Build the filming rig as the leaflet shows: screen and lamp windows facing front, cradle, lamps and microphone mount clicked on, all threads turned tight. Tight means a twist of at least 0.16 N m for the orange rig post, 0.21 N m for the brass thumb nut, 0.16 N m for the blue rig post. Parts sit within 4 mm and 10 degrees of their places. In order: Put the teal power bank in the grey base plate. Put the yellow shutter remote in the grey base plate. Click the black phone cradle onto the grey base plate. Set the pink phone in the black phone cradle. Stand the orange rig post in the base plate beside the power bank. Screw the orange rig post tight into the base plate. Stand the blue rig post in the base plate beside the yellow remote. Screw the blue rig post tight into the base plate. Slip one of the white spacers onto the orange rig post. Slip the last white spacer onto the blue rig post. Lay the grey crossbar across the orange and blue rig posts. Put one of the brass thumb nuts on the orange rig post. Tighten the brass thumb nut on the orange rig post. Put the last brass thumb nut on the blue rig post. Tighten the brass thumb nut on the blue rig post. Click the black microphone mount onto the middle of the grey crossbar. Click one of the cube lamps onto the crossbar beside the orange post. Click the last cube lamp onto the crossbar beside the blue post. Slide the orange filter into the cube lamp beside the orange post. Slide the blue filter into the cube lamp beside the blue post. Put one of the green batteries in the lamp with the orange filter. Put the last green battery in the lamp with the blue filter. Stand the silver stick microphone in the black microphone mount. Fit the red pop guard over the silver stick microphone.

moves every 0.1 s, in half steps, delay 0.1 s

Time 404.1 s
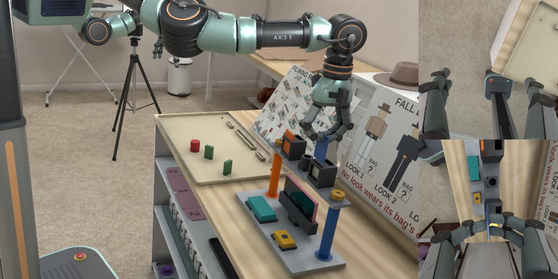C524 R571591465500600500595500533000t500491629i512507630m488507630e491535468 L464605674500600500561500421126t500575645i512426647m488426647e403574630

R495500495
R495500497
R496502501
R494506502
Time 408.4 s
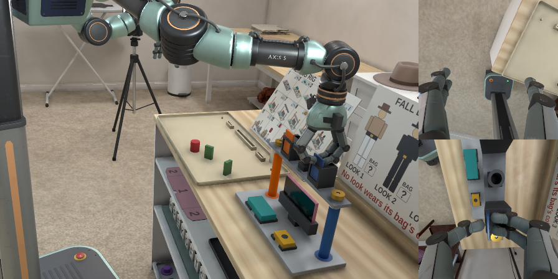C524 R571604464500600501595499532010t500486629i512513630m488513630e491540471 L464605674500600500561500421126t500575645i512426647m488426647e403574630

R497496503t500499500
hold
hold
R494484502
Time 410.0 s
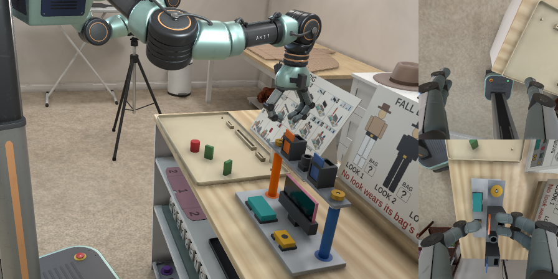C524 R554597507501600500590499543024t500479629i512520631m488520630e484545467 L464605674500600500561500421126t500575645i512426647m488426647e403574630

R434530597500490500500t500497500i500503500m500503500
R430532592500490500500i500503500m500503500
R428538591502492501500t500497500i500503500m500503500
R431548581502494501500t500498501
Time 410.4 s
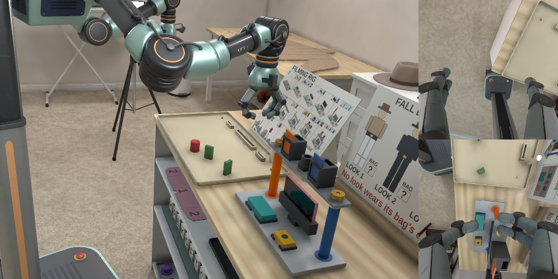C524 R540604527501600500587499549030t500476629i512523631m488523630e480560476 L464605674500600500561500421126t500575645i512426647m488426647e403574630

R438564574500494500500t500498501i500502500m500502500
R451580555500494500500
R463592539500496500500t500499500
R476600525
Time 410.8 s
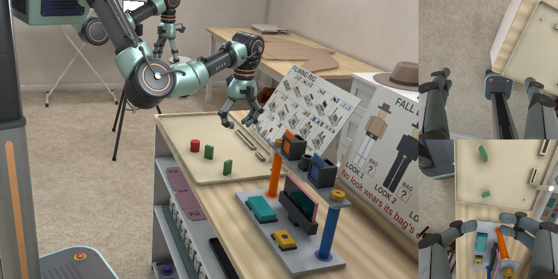C524 R529621540500600500585500552034t500474630i512525631m488525630e469576489 L464605674500600500561500421126t500575645i512426647m488426647e403574630

R487598514500498500500
R493584504
R496564501
R498542499
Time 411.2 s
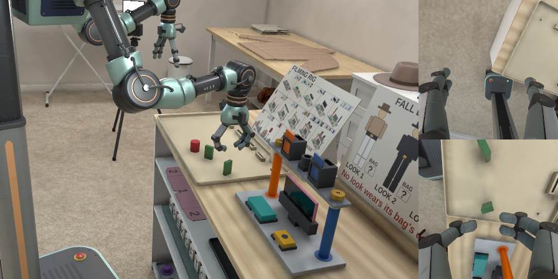C524 R528640542500600500585500553034t500474630i512525631m488525630e463581495 L464605674500600500561500421126t500575645i512426647m488426647e403574630

R498522501
R498510501
hold
hold
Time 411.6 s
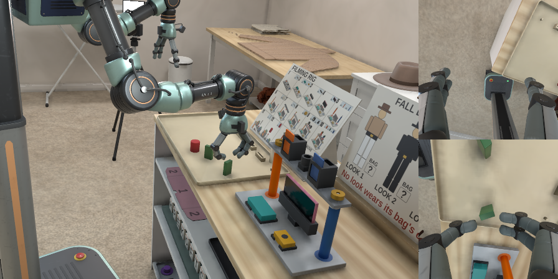C524 R528644542500600500585500553034t500474630i512525631m488525630e462582496 L464605674500600500561500421126t500575645i512426647m488426647e403574630

R498496499
hold
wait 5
R500498500
hold
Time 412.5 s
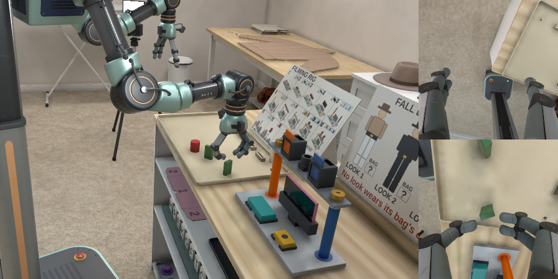C524 R528644542500600500585500553034t500474630i512525631m488525630e462582496 L464605674500600500561500421126t500575645i512426647m488426647e403574630

R499498498
hold
hold
R498498501
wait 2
